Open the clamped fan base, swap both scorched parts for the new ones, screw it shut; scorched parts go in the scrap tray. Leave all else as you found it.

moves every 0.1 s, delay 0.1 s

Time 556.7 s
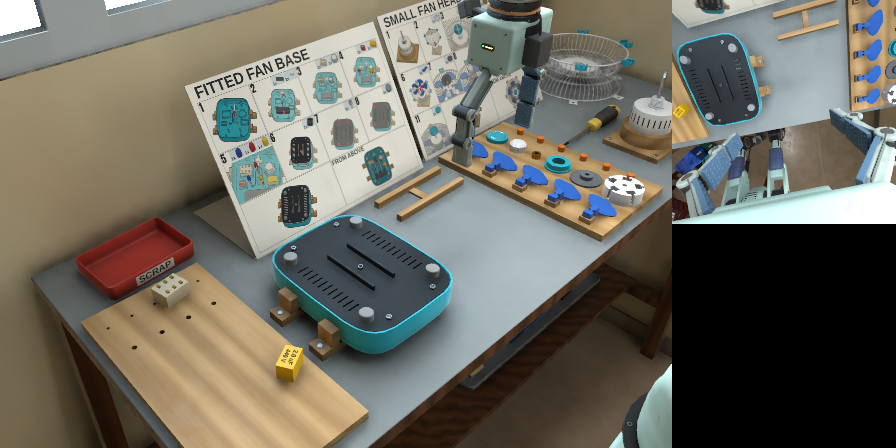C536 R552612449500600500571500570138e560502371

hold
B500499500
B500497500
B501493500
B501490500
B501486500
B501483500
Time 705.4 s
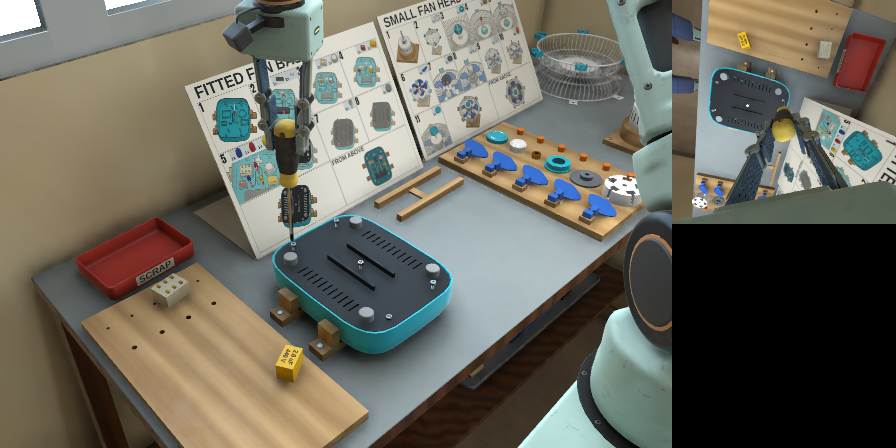C536 R480608449500600500408500540031e556521409

R501500499500558500500e493491489
R501500499500558500500
R501500499499557501500
R500499499500558501500
R500500498500558500500
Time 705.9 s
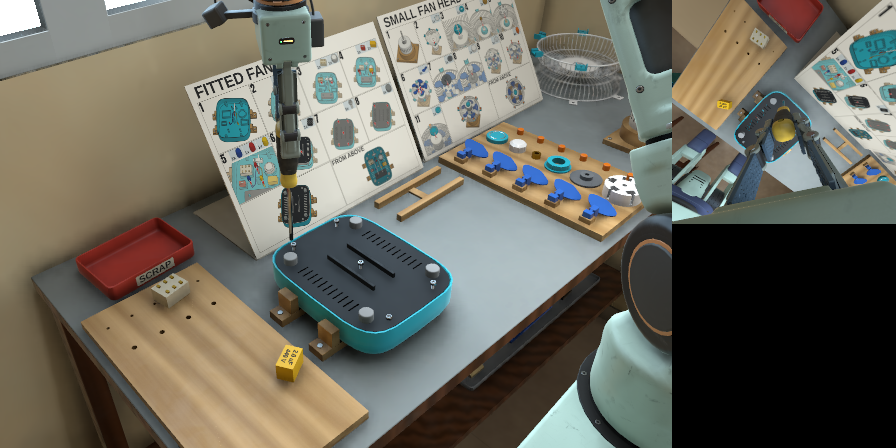C536 R481608449500600500503500600031e551515401

R499500498500558500500
R499500498500558500500e491495491
R500499498500557500500
R499500499500557500500
R499500499500557501500
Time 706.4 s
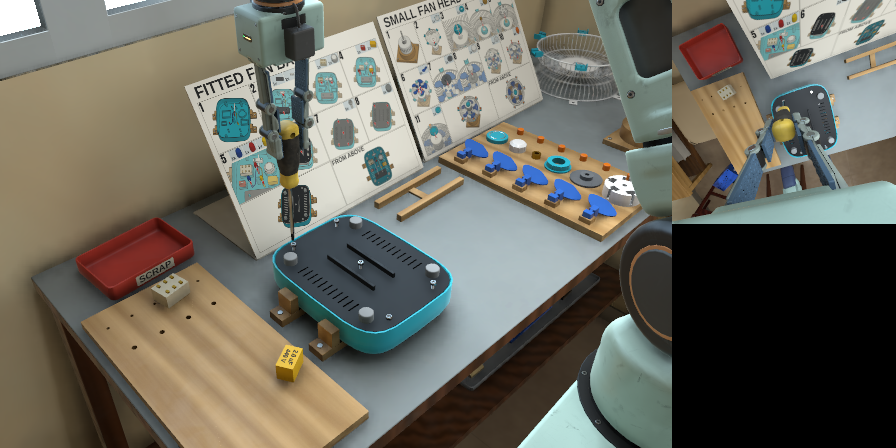C536 R480608448500600500585500553031e546512396

R499500500500558501500
R499499500500558500500
R498499500500558500500
R498500500500558500500e492499494
R499501501500557500500
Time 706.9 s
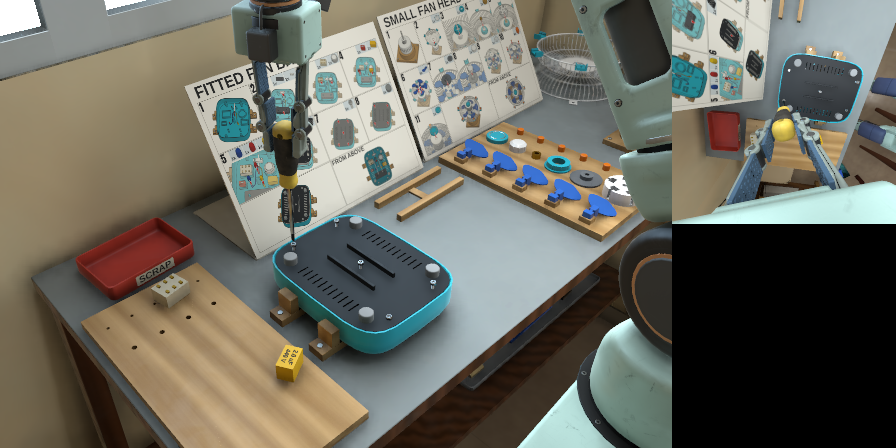C536 R480608448500600500587500451031e540510391

R500503501500554500500
R499504501500534500500
R500505500
R500504500
R501502500500500500500
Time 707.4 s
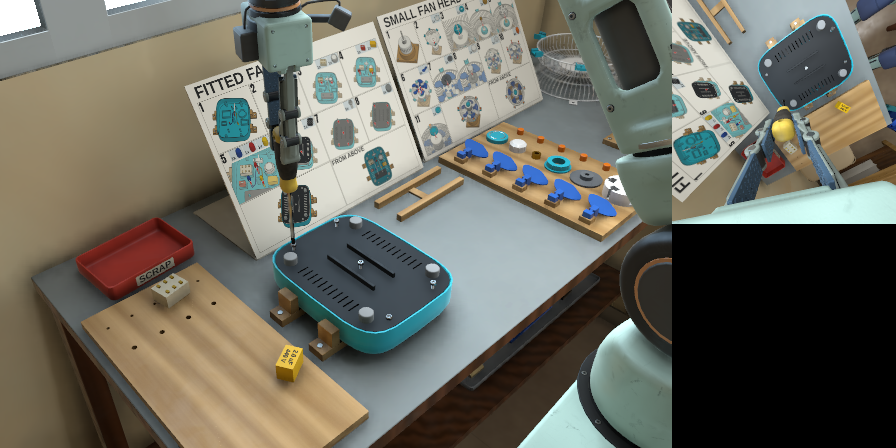C536 R479610448500600500541500409031e537510389

R500501500
hold
R500501500500496500500
R501501499500477500500
R501502499500457500500
R501502499500448500500
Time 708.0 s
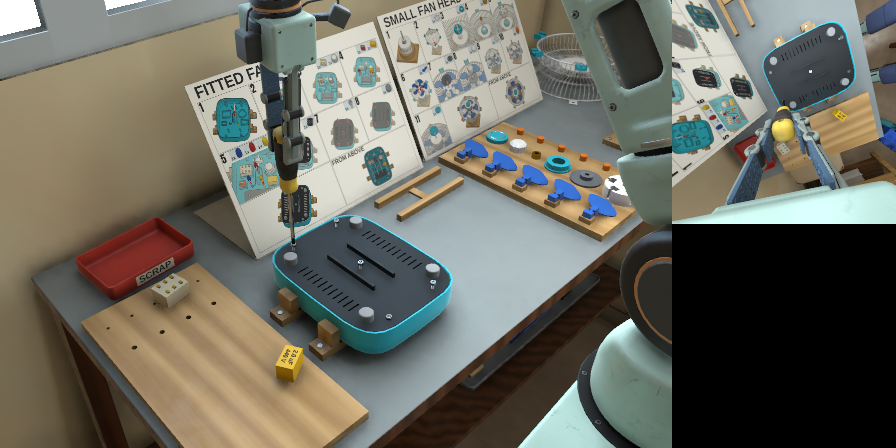C536 R479610448500600500561500421031e538510389

R501502500500447500500
R501502500500446500500e512503510
R502502500500446500500
R502501501500445500500
R502501502500446500500
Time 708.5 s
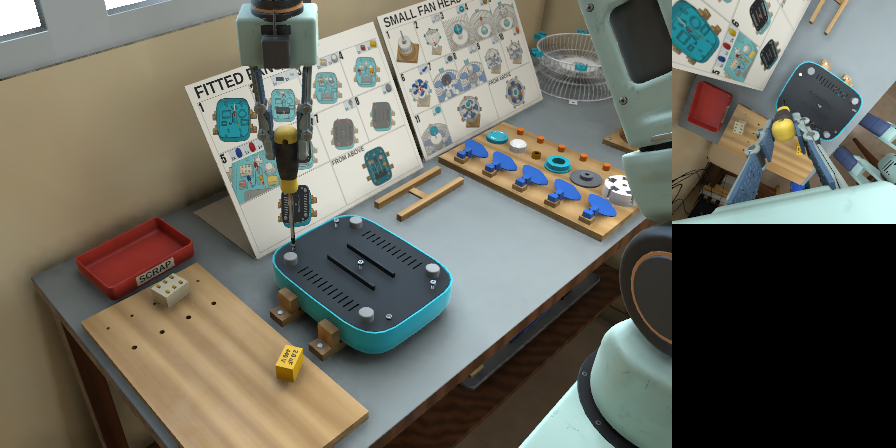C536 R480610447500600500600500508031e543511393

R501501502500446500500
R501502502500446500500e512505512
R501501502501445500500
R501501502501446500500
R500501502500445500500
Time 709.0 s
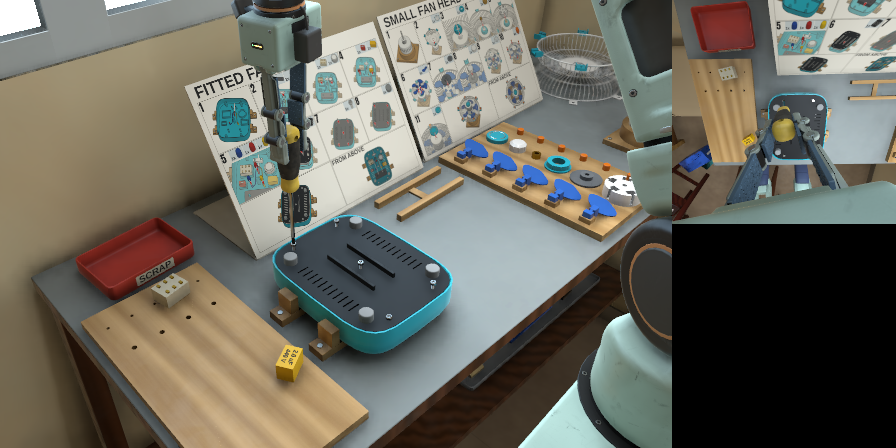C536 R481610448500600500547500588031e548513399

R500501503500446500500
R499501503500447500500e511509514
R499501502501447500500
R499501502500446501500
R499501502500451501500
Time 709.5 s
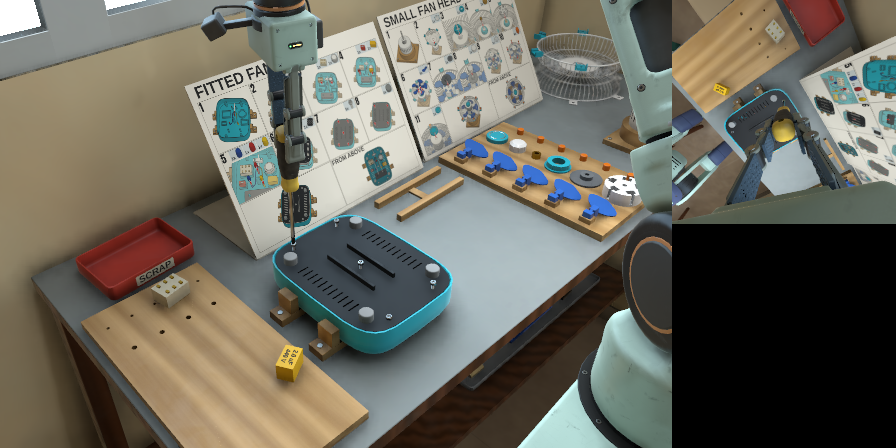C536 R481610449501600500450500587031e553517405

R499499502500468501500
R499497501501488500500
R499496500
R499497499
R500499500
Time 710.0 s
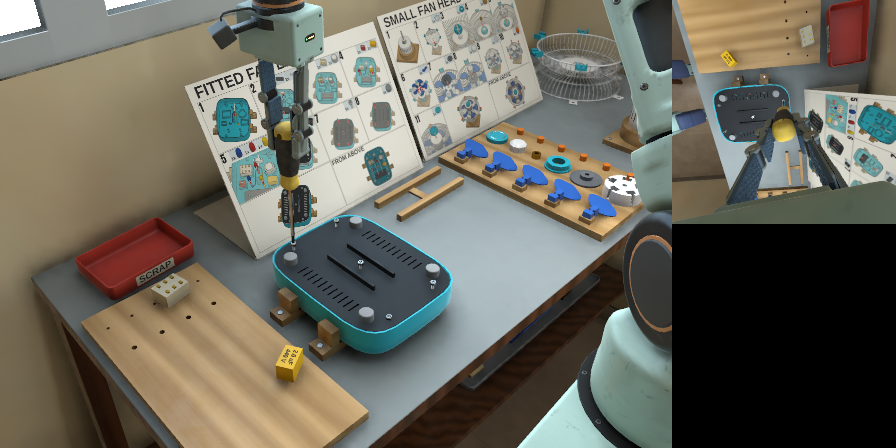C536 R480609449501600500421500561031e554519407

R501500501500500501500
hold
R500499501
hold
R500500499
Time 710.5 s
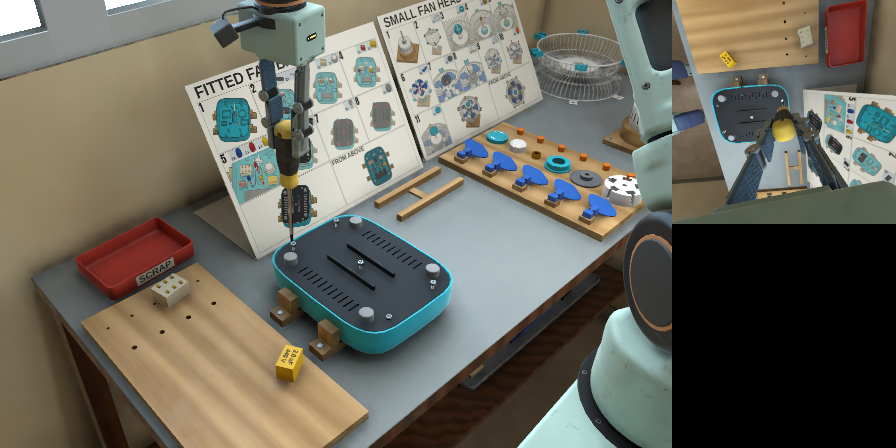C536 R480609450500600500421499561031e555519407

hold
hold
hold
R500497500
R500495500500502500500
R500495500500510500500
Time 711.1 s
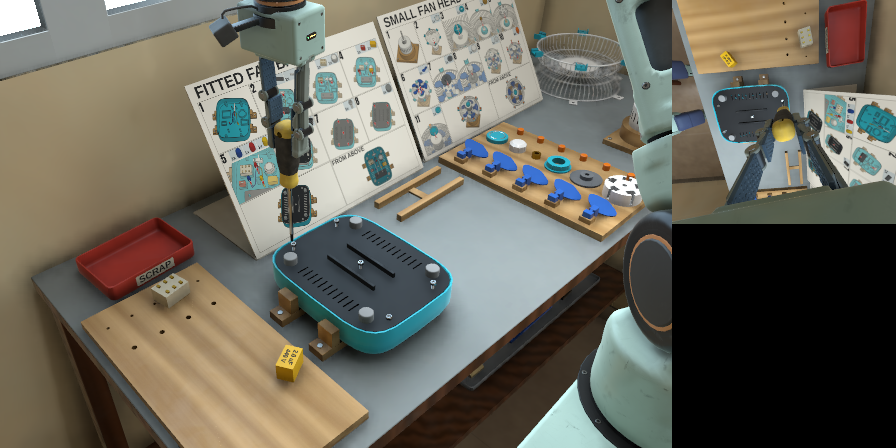C536 R481608449500600500422500562031e555519407

R501496498499520500500
R507497491499534500500e502490489
R514497484500546500500e506481481
R520498478500552500500e508475472
R523499474500557500500e507473467
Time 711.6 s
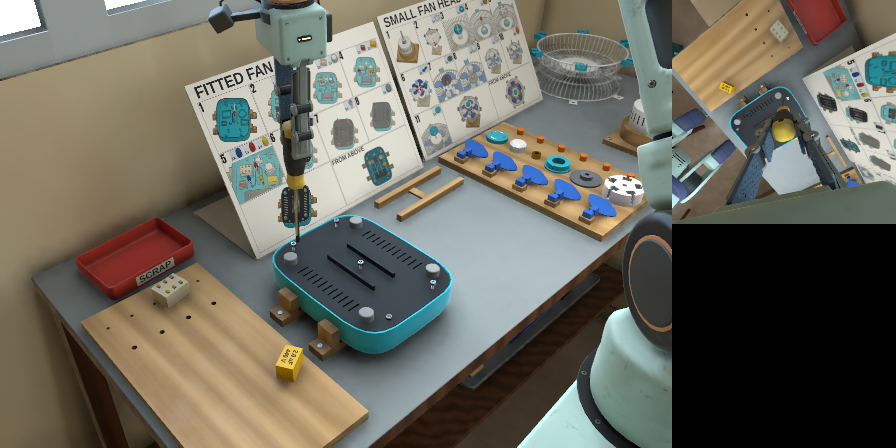C536 R484607445500600500469500595031e556514402

R523500473499557500500
R523500472499558500500
R523500472499558500500
R523499473499558500500
R524499474499558500500
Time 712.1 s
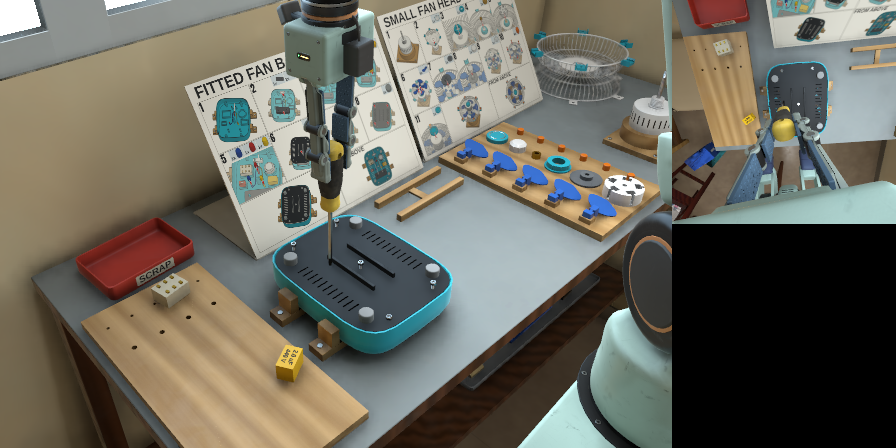C536 R497607430499600500569500572031e559500381

R523500473499557499500
R524500472499558499500
R523500473500557500500
R523500475500555500500
R520500477499550500500
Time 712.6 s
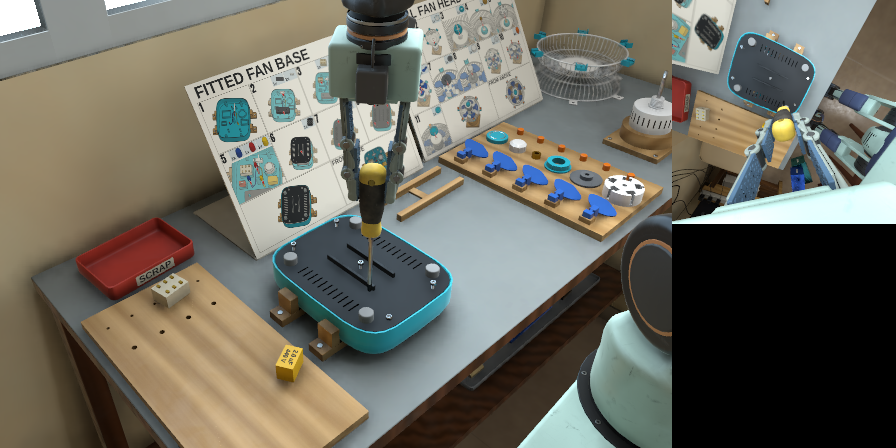C536 R509607415499600501597501474031e561493361

R513504485499539500500
R506508494500525499500
R501508498500512499500
R500505499
R500502500
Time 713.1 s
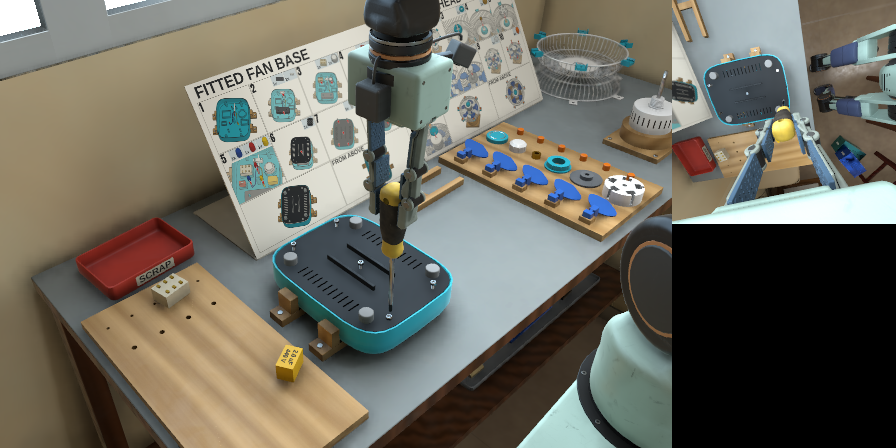C536 R514609409500600500571500430031e562491354

R500501501500500500500
hold
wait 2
R500501500
R499504500
R499506500
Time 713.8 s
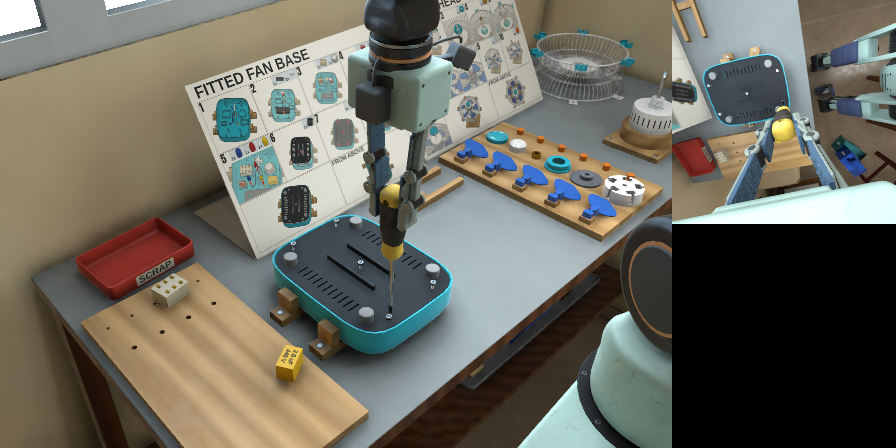C536 R514610409500600500571500430031e562492354

R500507500
R501505500
hold
hold
R501503500500476500500
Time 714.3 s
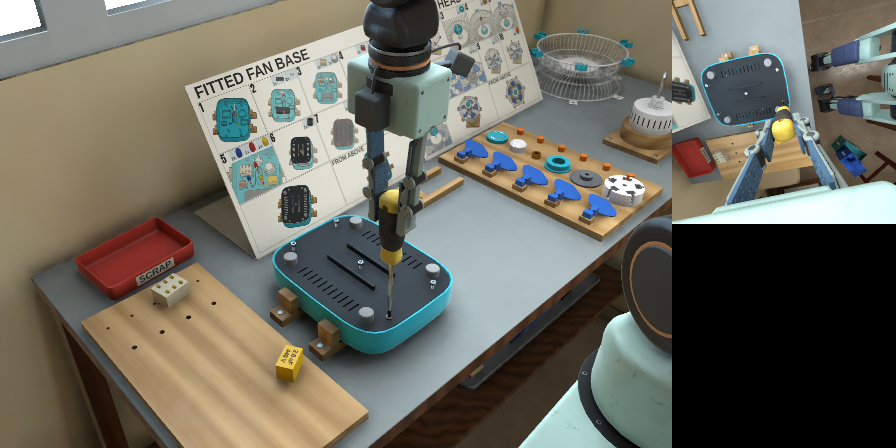C536 R514612409500600500571500430031e562492356

R502502500500451500500
R502502499500442500500
R502502500501441500500
R501502500501440500500
R501502501500439499500
